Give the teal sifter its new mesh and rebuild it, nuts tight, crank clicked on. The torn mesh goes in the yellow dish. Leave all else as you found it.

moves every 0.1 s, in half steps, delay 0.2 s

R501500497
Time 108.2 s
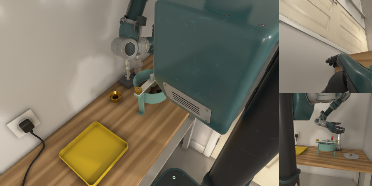C546 R525589419533504594587537468096t515488623i521606624m504606625r487607622l472604602e518523426

hold
R500498496i501500500r500489501l500498501
Ri502500500m501500500r500458494l502476507
Ri502500500m502500500r502437467l506446496
Rm502500500r503450448l507439468
Rl505462455
Rl501489465
Rl500500486
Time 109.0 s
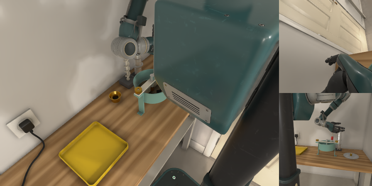C546 R525589419533504594587537468096t515488623i523605624m506606625r489543590l477549597e518523426

Ri500498501r500500495l500501494
R501494497t500506501i500491501m500494500
R501488497t500511501i500486501m500488500e500484496
R500488496t500511501i501488500m500488500e500482496
R498492496t500512500i501490500m500488500e497492495
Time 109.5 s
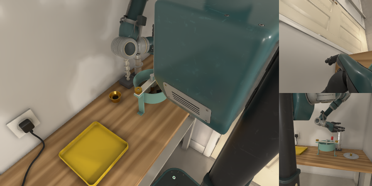C546 R525589419533504594587537468096t515489623i523602625m506605625r490540567l478539561e518523426

Rt500513500i500489500m500488500e499498498
Rt500512500i500488500m500488500
R501500497t500513500i500489500m500488500
Rt500511500m500488500
Rt500509500i500494500m500495500
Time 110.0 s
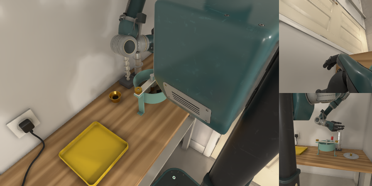C546 R525587419533504594587537468059t515509624i524582626m506584625r490540566l478539560e517520425

R501498493t500502500m500495500
Rt500502500
Rt500503499i500497499m500497499l500500499
Rt501514497i499492498m500493498r500500497l501500498
Rt500503500i500498500m500498500r500501500l501500500
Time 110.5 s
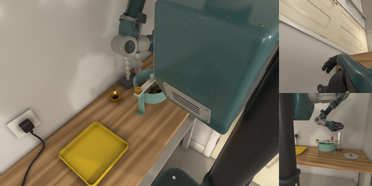C546 R525587419533504594587537468038t515520624i524572626m506573625r490540566l478539560e517520425

Rt501508499i500497500m500496499r500501498l500500499
R500488496t499493502i500505501m500504501r500500501l500500501e501490502
R500472496e501474502
R500458496e503460501
R501448497t500498500e505452502
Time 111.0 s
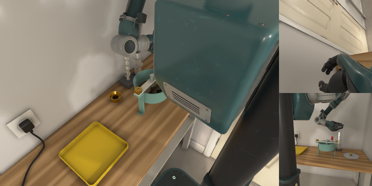C546 R525586418533504594587537468025t516528623i524568625m506568624r490540565l479539559e517519425

R501448497e505452502
R498456496e500458500
R498460496e498462501
R498468496e496466500
R501484497e496482500
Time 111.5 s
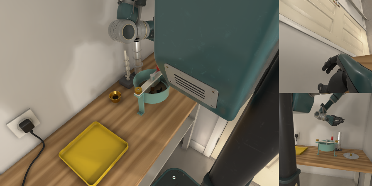C546 R525574418533504594587537468035t515522624i523572625m506572625r490540566l479539560e518507425

hold
hold
hold
hold
hold
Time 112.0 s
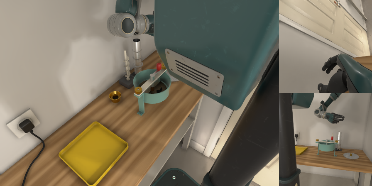C546 R525570419533504594587537468035t515522624i523572625m506572625r490540566l479539560e517503425

B495502500
B485507500
B472514500
B461520500
B453524499
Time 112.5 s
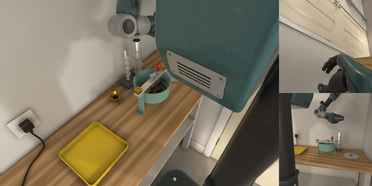C546 R526570416533504594587537468035t515522624i523572625m506572625r490540566l479539560e518502422

B447526499
B445527500
B446526500
B450525500
B457522499
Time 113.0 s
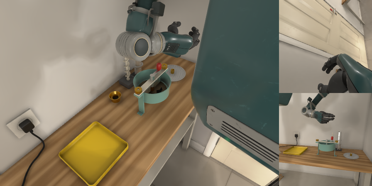C546 R535569385533503594587537468035t515522624i523572625m506572625r490540566l479539560e526502394

B466517500
B477511500
B489505500
hold
hold
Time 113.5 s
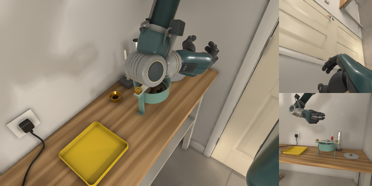C546 R542569364533503594587537468035t515522624i523572625m506572625r490540566l479539560e534502371

hold
hold
hold
hold
hold
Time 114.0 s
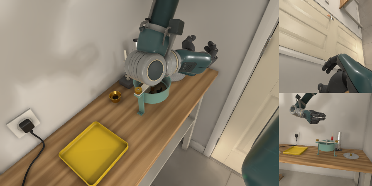C546 R541570365533504594587537468035t515522624i523572625m506572625r490540566l479539560e534502371

hold
hold
hold
R499502494
R497510490498500505500
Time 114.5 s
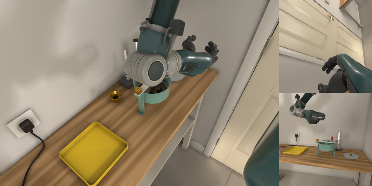C546 R541569365533504594587537468035t515522624i523572625m506572625r490540566l479539560e534502371

R494522485494502514500e511516512
R492536480491506523500e516530519
R487550471489510531500e522540525
R481562463486514539500e525550526
R474568455484518547500e533560528
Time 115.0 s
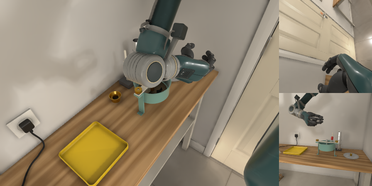C546 R540576362535512593581546463035t515522624i523572625m506572625r490540566l479539560e535506373

R468570447482526552500e543568531
R462570443481536555500
R453566444481546559500
R441558447480554562500e575590527
R435550457481562559500e594616525
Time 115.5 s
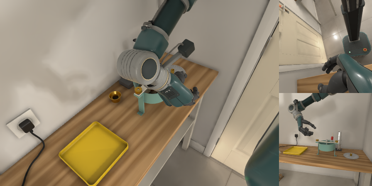C546 R532596348544545577540567438035t515522624i523572625m506572625r490540566l479539560e544522380

R436540477482572557500e595598514
R432530495486578555500e594574507
R434522516487582552500e599566500
R440514540489584548500e603560494
R451506566493584542500e602550488
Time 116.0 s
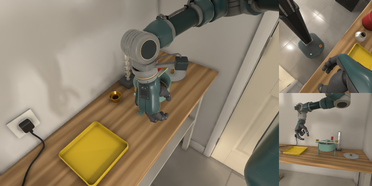C546 R514609340548580535458556429035t515522624i523572625m506572625r490540566l479539560e565545384

R466502586495582539500e600538484
R480498601499578537500e598528481
R496492608501570533500e593520479
R510488610504564529500e584508479
R520486607506558524500e575502479
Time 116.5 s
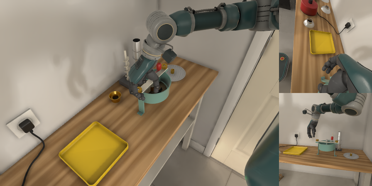C546 R503610361527596500405526483035t515522624i523572625m506572625r490540566l479539560e592557381

R524482598508550520500e564498480
R526482585509540518500e554494483
R525482570508532516500e544492486
R523484553508524511500e535492489
R517486536505516506500e523494492
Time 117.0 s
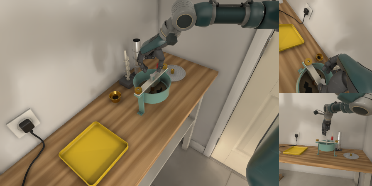C546 R509606388505600497405506530035t515522624i523572625m506572625r490540566l479539560e610558375

R509492518505508504500
R502498504
R499498498500500500500
hold
hold
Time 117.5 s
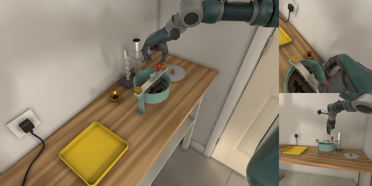C546 R511604396500600500408500540035t515522624i523572625m506572625r490540566l479539560e616557374

R493510483t500502500i500498500m500498500
R489522470t501506499
R489532474503500501500t500501500
R495536487t500506499i500497499m500497499l500500499
R500526496t500498500i501500500m500499500l500501500
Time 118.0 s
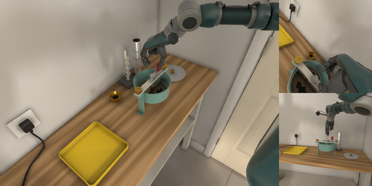C546 R510607392500600500408500540030t515525624i523570625m506571625r490540566l479539560e615558373

Rl500500501
Rl500500501
hold
hold
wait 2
R498498496
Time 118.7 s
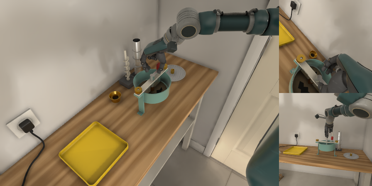C546 R509612392500600501408499540031t515524624i524570625m506569625r490540566l479539560e614561372

hold
R499498498
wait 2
R497510499498500501500
R496524502t500508499i499496499m500496499r500500499l500500499
R498536501498500501500t500501500i500498500m500498500r499500500
R499540498t500506500i500493500m500493500
R498528496t500508501i500490501m500490501r500500501
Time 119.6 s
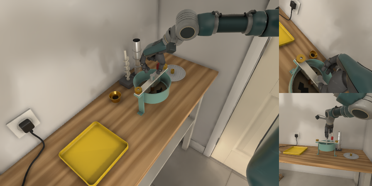C546 R509614393499600500408499540029t515525624i524569625m506569625r490540566l479539560e614562372

R500512496t501509498i499496499m500496499r500501500
Rt502524491i498489496m500489495r500500497l501500498
R501502497t504535482i497484492m499485491r500500497
Ri497482493m499484492r500500497l501501497
Rt504532484r500500497
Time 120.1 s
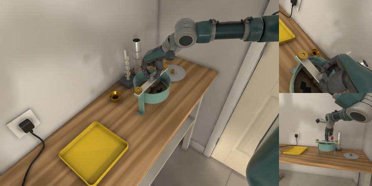C546 R509621393499600499408499540013t515534623i523562625m506561624r490540565l478539559e613564371

Rt504531485l501500498
Rr500500497l500500498
Rl500500498
R497494499
R499490498t503532484r500501497l500501498
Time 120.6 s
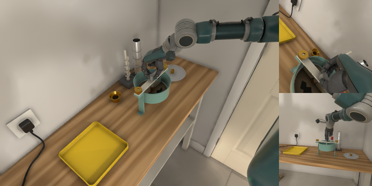C546 R509621393499600499408499540010t516535623i523561625m505559624r490540560l479540555e613564371

R499486498
R499486498
R499488498r500501499l500501498
R498492496
R498492496
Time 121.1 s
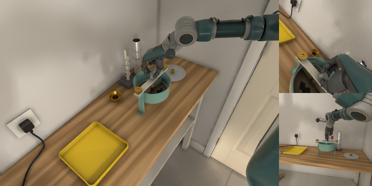C546 R509619393499600499408499540010t516536623i523562625m505559624r490541557l478541552e613564371

R499490498t502531485r500501499
R501486497
R500482496
R500486496
R501492497
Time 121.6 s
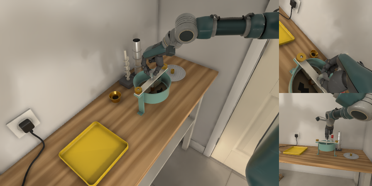C546 R509616393499600499408499540010t515536623i523562625m505559624r490542556l478542551e613563371

hold
hold
R495500469498500501500
R490500438496500505500
R487498410495500507500
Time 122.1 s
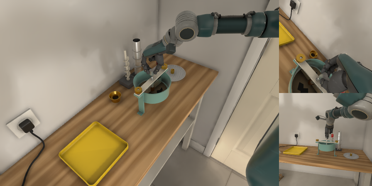C546 R509615392499600499408499540010t515536623i523561625m505559624r490542556l478542551e614562372

R485498397493500508500
R484502391490498507500
R485508393490498507500
R485522397493498508500
R486540404493498508500
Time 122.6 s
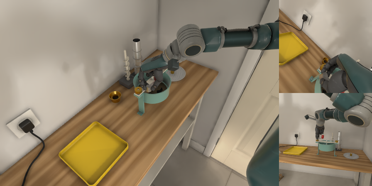C546 R505615367492599492408496540010t515536623i523561625m505559624r490542556l478542551e614568368

R490564420491500509500t501531485r499501500e500544462
R492582437491500509500e504540460
R496594457493498508500e506536459
R497598472493498508500e505532461
R500590482492500506500e502524470
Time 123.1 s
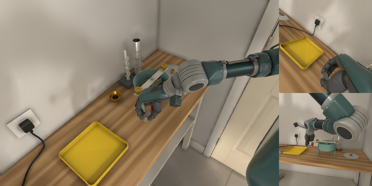C546 R501631346484598485409491540010t514536623i523561625m505560624r490543556l478542551e613581358

R500572491496500505500e500516478
R501540497499500503500e501508488
Re503502496
R501500497
hold
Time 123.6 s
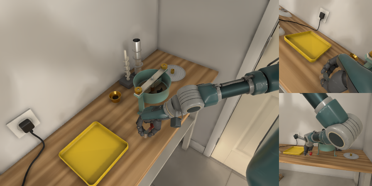C546 R501650343480596480409489540010t513536623i523561625m505560624r489543556l478542551e613587350

R498500496500502500500
R498510496503508501500
R498522496504512500500
R500526496
R498522496t503523490i498486495m501488494
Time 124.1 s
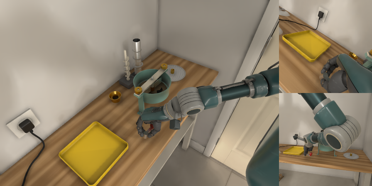C546 R501651343479596482411489544010t513536623i523561625m505560624r489543556l478542551e613588348

R499514498501500502500t501508497i499495498m500496498
R499506498t500499500i500501500m499500500
Rt500499500i500502500m499501500
Rt500499500i500502500m500502500
Rt500498500i499502500m500502500
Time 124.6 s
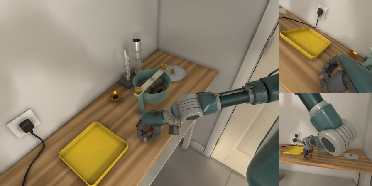C546 R500655343478596483412488545013t514534623i524562625m504561624r489543556l478542551e613591344

Rt500493500i499505500m501506500r500499501l500499501
Rt501492501i500506500r500500503l501497503
Ri501504500m502504500r500499504l500499504
R500490496t501497501i501501500r501497504l501499503
R500476496m501501501r500498506l501500505
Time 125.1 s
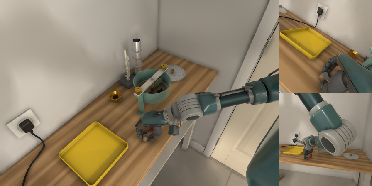C546 R500656343478596483412488545026t514527623i523569625m505568625r490542558l478540553e613591344

R499452498503508496500t501493501i500505501m500506501r500499505
R496426497505524493500l500500504e503508485
R495408498507536492500m500505500r500500502
R493398504506542490500t500498500
R494396514505544488500
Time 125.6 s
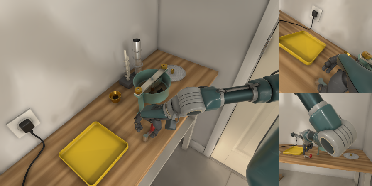C546 R500643343480597488417490555039t515520625i524574626m506574626r490540565l479539559e614591343

R492400524505544488500
R488410542504544487500e416522503
R481426564503544485500e404512519
R477452582503544485500e406504522
R476478593502544486500e414498522
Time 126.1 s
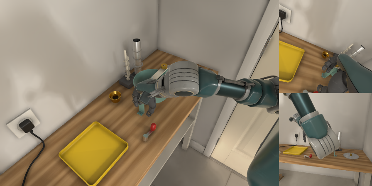C546 R499617351488599498445495584041t515519625i524574626m506575625r490540566l478539559e600599338

R479492585501540488500e428494522
R483496567500530491500
R489496544502520495500
hold
R500498500502502499500
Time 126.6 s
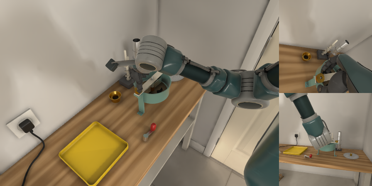C546 R494613373498600500476500597041t515519625i524574626m506575625r490540566l478539559e579598343

hold
R499500498
R502510499t500503500i500497500m500499500
R508526498t500508499i500495499m500497499r500500499l501500499
R510538497499498498500t500506500i500494500m500495500r500500501l501500500
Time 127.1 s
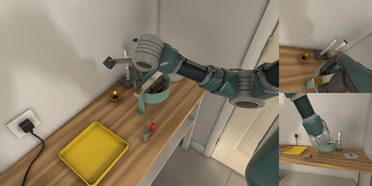C546 R494613374499600501479499598041t515519625i524574626m506575625r490540566l478539559e576598344

R504540495t500505500i500494500m500490500r500500501
R500530496500500500500t500503500i500495500m500490500r500500501
R498514496t500501500i500494500m500495500
Rt500502499i500498499m500500499
Rt501508498i499497499m500499499r500500498l500500499
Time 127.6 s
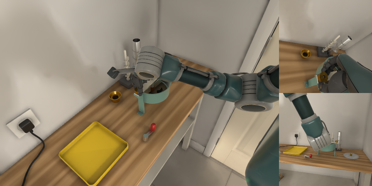C546 R495622374500600500478500598024t515526624i524566626m506564625r490540566l479539559e580599342

Rt501512497i499496498m500497498r500500497l500500497
R501500497500476500500t501507499i500497500m500499500r500500497
R501500497500432500500t501507498i500496499m500498499r500500497l501500497
R501500497500402500500t501508498i499495499r500500497e588454565
R503500496500392500500t501510498i499494498m500496499r500500497l501501498
R503502496500392500500t501511498i499493498m500496499r500500497l500500498
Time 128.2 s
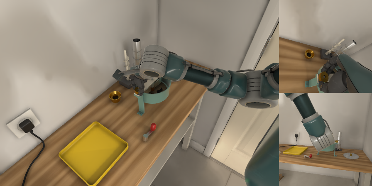C546 R495622374500600500456500590023t515527624i524565626m506565624r490540563l479539556e587597345

R503502496500392500500t500512497i499492497m500495498l500500498
R504502498499396498500t500512497i499491498r500501497l500500498
R504502498499402498500m500494498l500501498
R504502498498404501500e481438555
R504504500499402498500r500501499l500501499e461444550
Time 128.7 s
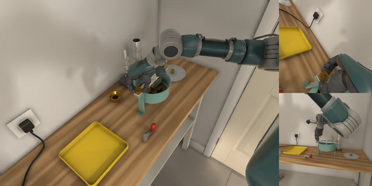C546 R495622375500600501401500510021t516529624i524566625m506565624r490540559l479540553e600579364

R505504502501398497500
R504504500499394498500
R504504500499392498500i498490497r499501499l500501499
R506504499501390497500
R507504501503390496500t501508498i499493498m500495498r500501499
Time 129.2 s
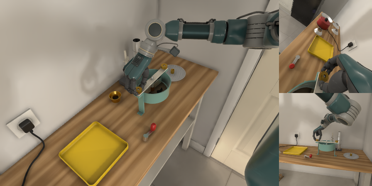C546 R494622374498600501434499425021t515529624i524566626m506565625r490541557l478541551e587569375

R507504501502390495500t501502500i500498500m500499500r501500500l500499500
R507502501502400495500t501500500i501501500m500501500r501499501l500499501
R507502501502440495500t501499500i500502500m500501500r500499501
R507502501503478496500t501498500i500502500m500501500
Ri500502500m500501500
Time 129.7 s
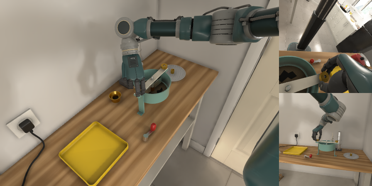C546 R494622374498600499527500404024t514528624i524567626m506566625r491542557l478541551e562564375

Rt501499500
R499498498501502497500
R495498494500536500500m501498499e519500506
R490496489501584502500
R493496490501612502500
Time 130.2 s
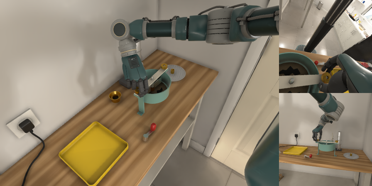C546 R496622375499600500535500406029t515526624i524569626m506570625r490541557l478541552e560564375

R497496495499618503500i500501500
R499498498499620503500t500499500r500500502l501499502
R499500498499620503500m500500501r500500503l501498502e605510490
R500498496499616503500l501499502
R499498494497610504500m500501500r500500502l500500502e572542460
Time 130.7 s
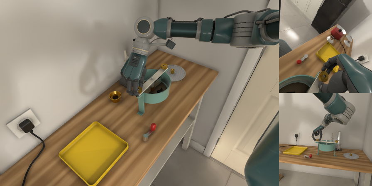C546 R494622374500600501443501418028t515526624i524570626m506568624r490541558l478541552e583569375

R496496493498606505500i499499500m500501500r500500503l500500502e545588422
R499498494499608503500t500499500r500500503e522598408
R500498496501612502500l500500502
R501500497503614501500r500500502
R502498499503618501500t500504500i500495499m500496500r500499503l500500504
